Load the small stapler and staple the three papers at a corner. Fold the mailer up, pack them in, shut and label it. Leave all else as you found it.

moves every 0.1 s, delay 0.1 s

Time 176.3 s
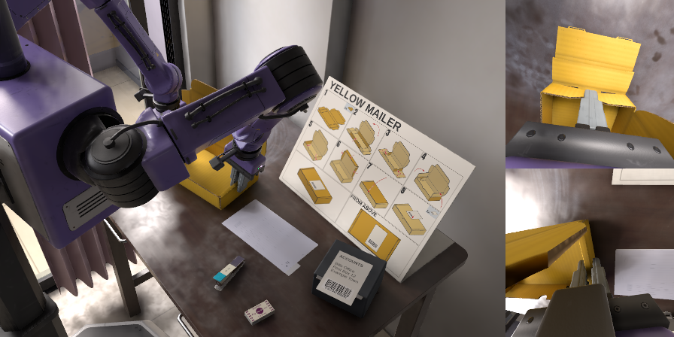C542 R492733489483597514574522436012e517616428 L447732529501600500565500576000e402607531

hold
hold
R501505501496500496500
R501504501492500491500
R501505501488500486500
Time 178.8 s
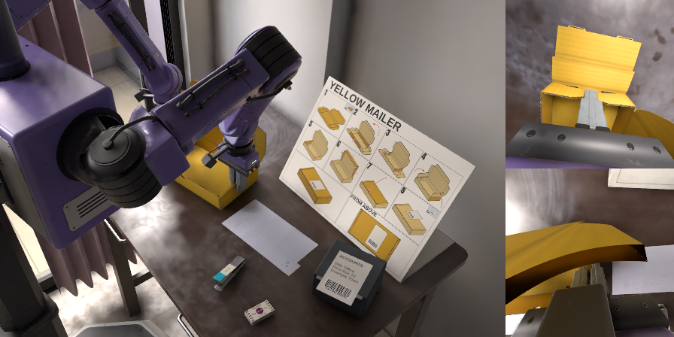C542 R493734489498600503576504435010e508613439 L447732528501600500565499576000e402607531

hold
hold
R499508502500500502495
R500508501499500501495
R500508501496500497495
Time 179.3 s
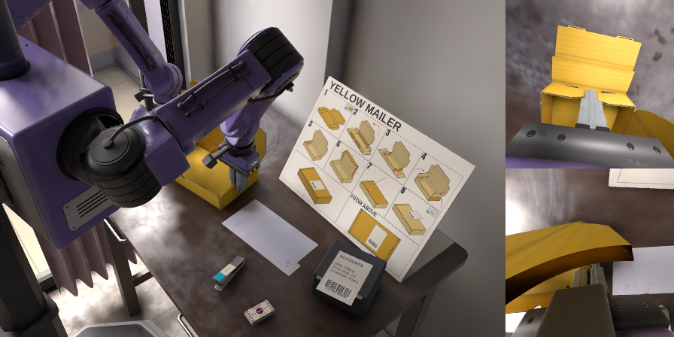C542 R493734489498600503576504435009e508613439 L447732528501600500565499576000e402607531

R500508501493500493500
R501508501491500490500
R501508500489500488500
R501508500488500487500
R501508500488499486500
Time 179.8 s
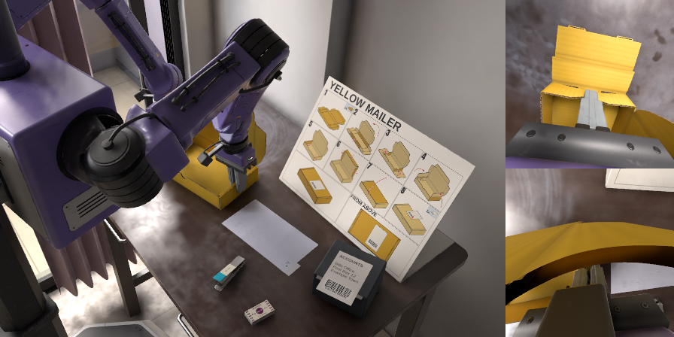C542 R493734489509599493575488435011e501612447 L447732528501600500565499576000e402607531

R501505500490499490495
R501502501494499493494
R500502501496500496494
R500502501497500497518
hold
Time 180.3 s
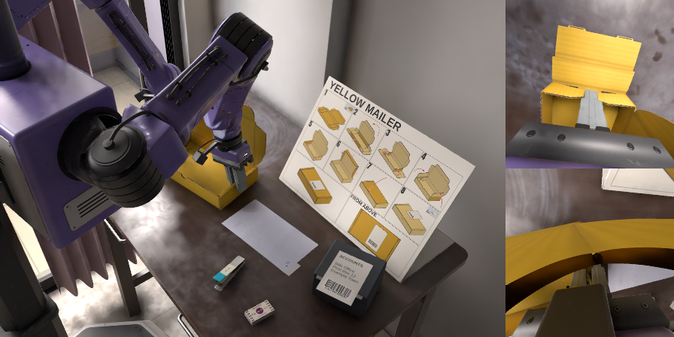C542 R493734489516598486574479436027e496612450 L447732528500600500565500576000e402607531

hold
hold
hold
hold
R500492501504500506500e515494487
R499482502508500511500e526486474
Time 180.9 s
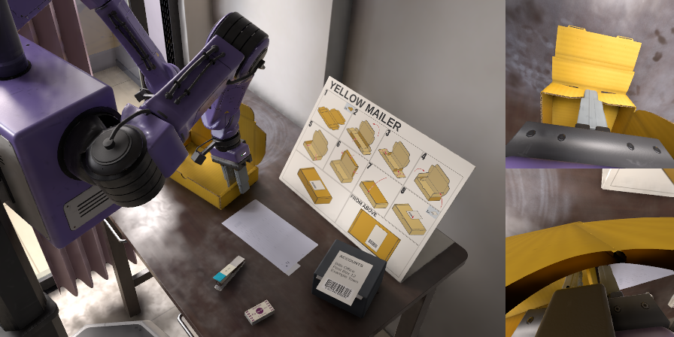C542 R493735489518597484574476437031e495612452 L447732528501600500565500576000e402607531

R499475503512500515500e535482463
R498474503513500515500
R498482503509500511500
R499490502505500506500
hold
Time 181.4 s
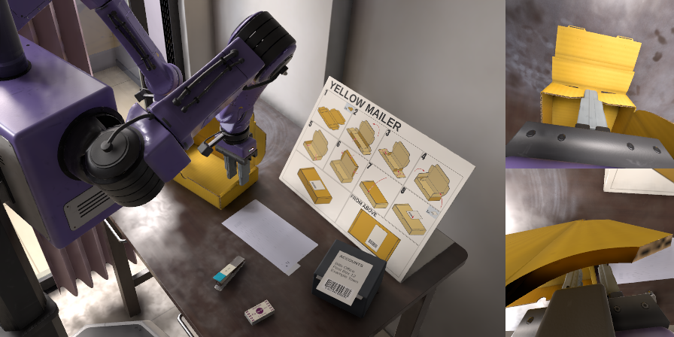C542 R492726489501600499576499435031e506606438 L447732528500600500565500576000e402607531

hold
hold
R500501501500500500470
hold
hold
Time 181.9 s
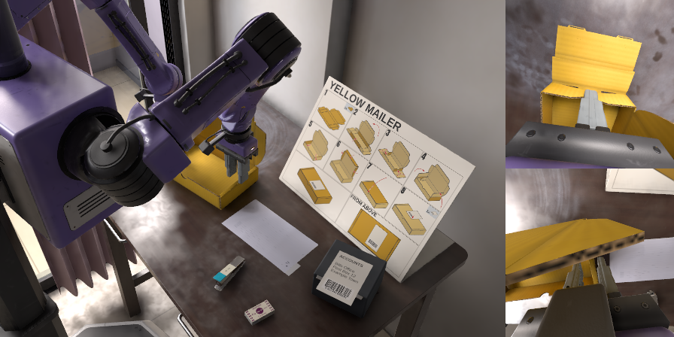C542 R492725489500600500576500435013e507606438 L447732528501600500565500576000e402607531

hold
R501501501
R501504501
R501507501
R500510501
R500512501
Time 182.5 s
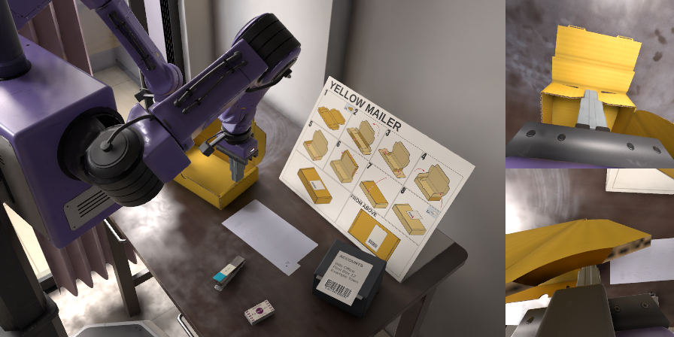C542 R492727489500600500576500435000e507607438 L447732528501600500565500576000e402607531

R500513501
R500512501
R501512501
hold
hold
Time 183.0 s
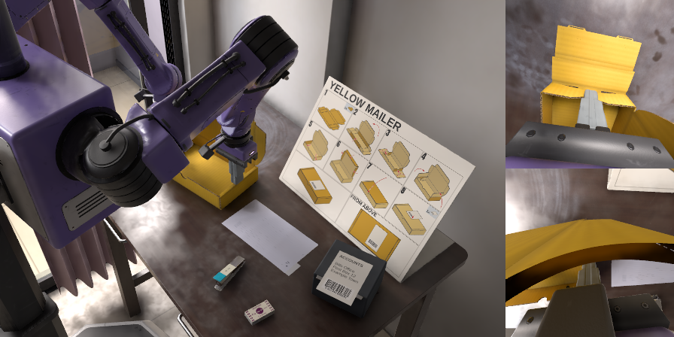C542 R492728489500600501576500435000e506608439 L447732528501600500565499576000e402607531

hold
R501501501 L497493496499484501500
R500492500499497500500e503495494 L493481491498469500506
R496486500500483500500 L487471490497457500500
R490481498500466500500 L483466495498453499512
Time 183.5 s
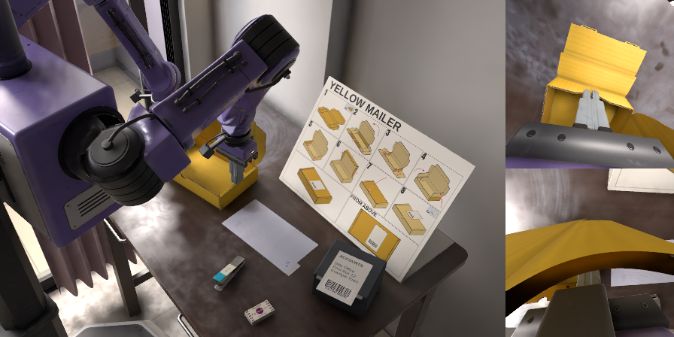C542 R492728490500600499577500436000e506608439 L446729527501600499549500587002e402604529

R484481497501454500500 L478471504497452499500
R482484498500448500533e508500490 L474481513497451499512
R482488503500447500500e508506493 L474494523496451500500
R483493508500447500540e507512497 L476504528496452500509
R486499512500447500537e505517502 L479513530496452500500
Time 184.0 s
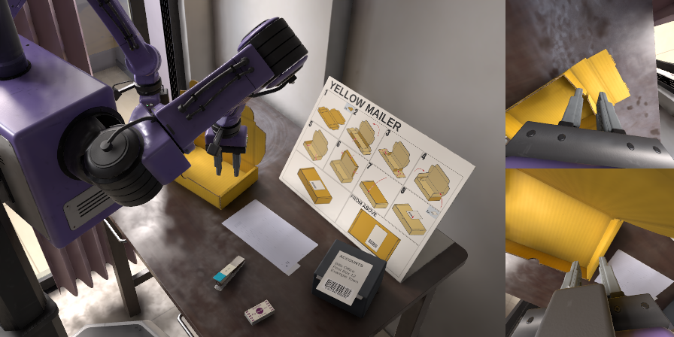C542 R486721489500600500600500498048e509606435 L436720531504600496481504598035e397591525

R489505515500447500537e503522506 L482521529496453500500
R492510516500447500500e503526507 L488533525497458500500
R495516515500449500500e502529508 L494541519497465501500
R497528513500462500500 L498534512498478501500
R499538511500478500500
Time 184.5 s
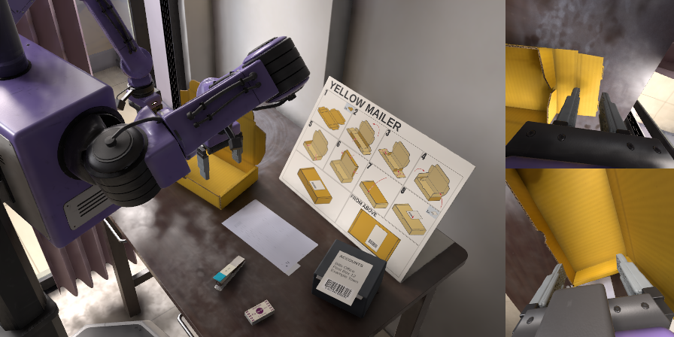C542 R482725496500600499571501571090e511618437 L431733542506600494426509567035e396602532

R499539508
R500534506
R500526503501500500500 L500500499
R501521502e498515503
R501516500e499513502
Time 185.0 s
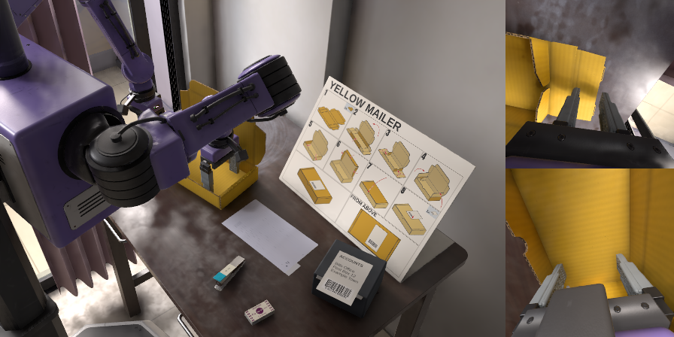C542 R482738498500600499565501576090e509627442 L431735542506600494424509565035e397603532

R500512500e499511501
R500511499
hold
L501501501500499500500
hold
hold
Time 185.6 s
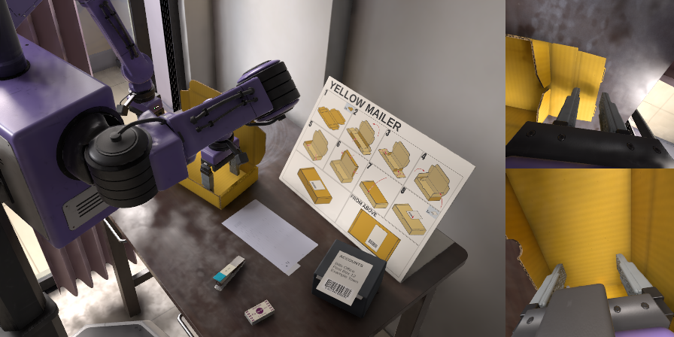C542 R482739499500600500565500576089e508629442 L431735542507600494424509565035e397603532

hold
L501507502
L501513501
L502516501
L502514501
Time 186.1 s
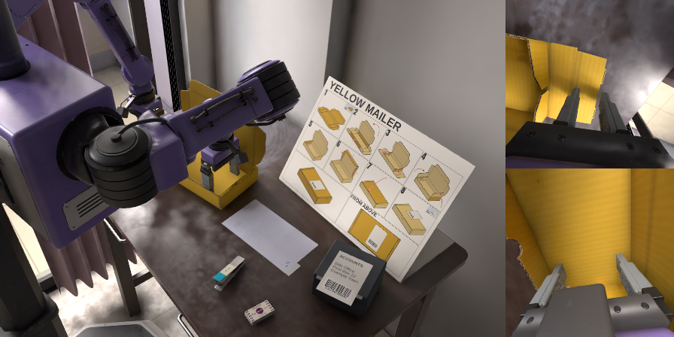C542 R482739499500600500565500576089e509629442 L431737542507600494424509564035e398605533

L503509500
L504504499
L505503498
L507502497
L506499497
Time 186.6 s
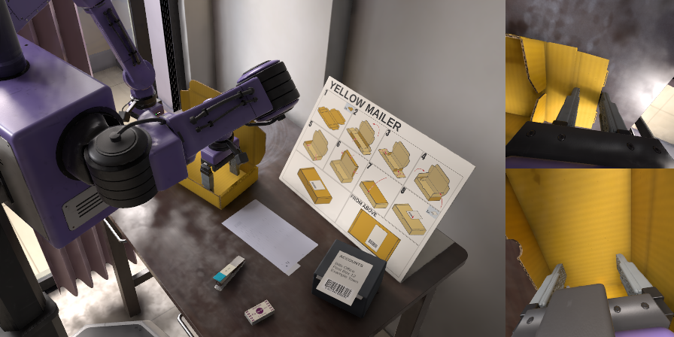C542 R482739499500600500565500576089e509629442 L431739542506600495424508564036e400607532

L505495498
L505491498
L506487497
L509486495
L511486493
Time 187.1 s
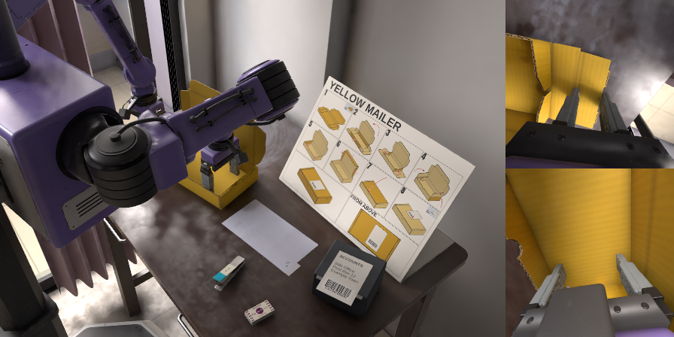C542 R482739499500600500565500576089e509629442 L432735541506600495424507564036e400603531

L513488491
L514491490
L512495492
hold
L502500501
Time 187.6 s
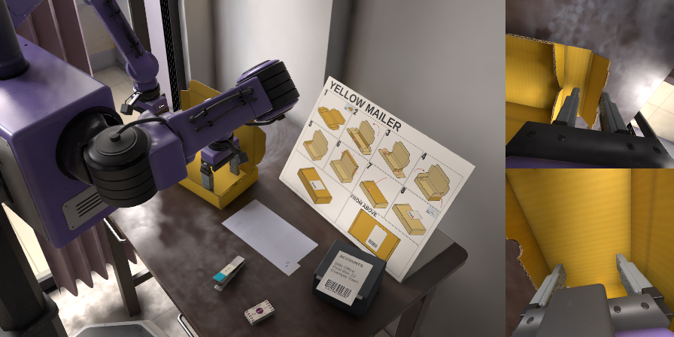C542 R482739499500600500565500576089e509629442 L435731538506600496424507565036e401600528

L494499507
L489503512
L487509513
L490510510
L495507506
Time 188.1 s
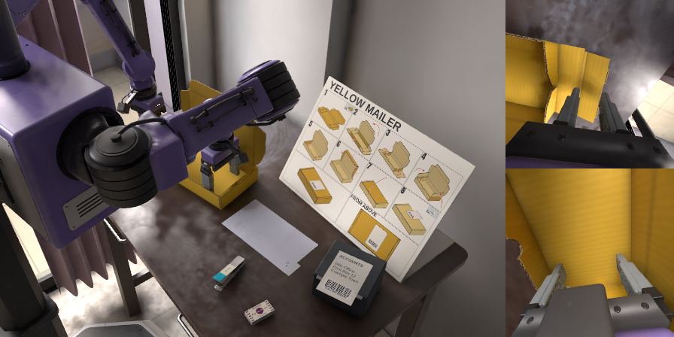C542 R482739499500600500565500576089e509629442 L432732541507600495424509564035e398601530

hold
hold
hold
L501510501
L502517501499501500500
L504518499
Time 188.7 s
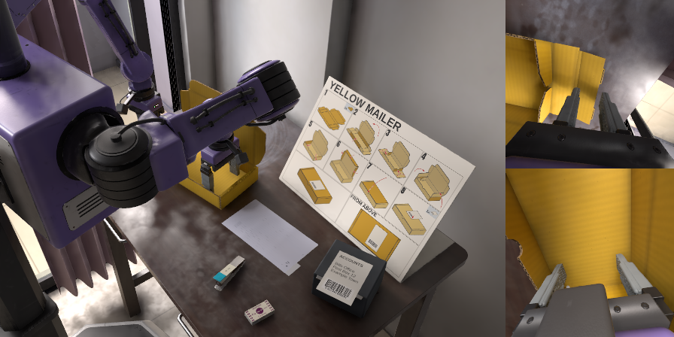C542 R482739499500600500565500576089e509629442 L431735542507600495424509564035e398604532

L507510497
L508501495
L508494495
L507491495
L509491494
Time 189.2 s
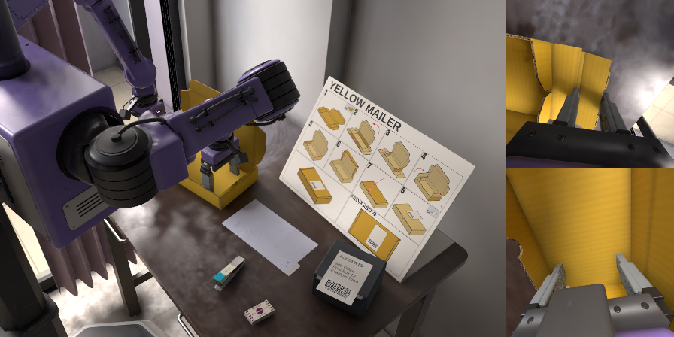C542 R482739499500600500565500576089e509629442 L432737541507600494424509565036e399605532

L510491493500500500500
L511492492
L512495491
L513499490
L510503493
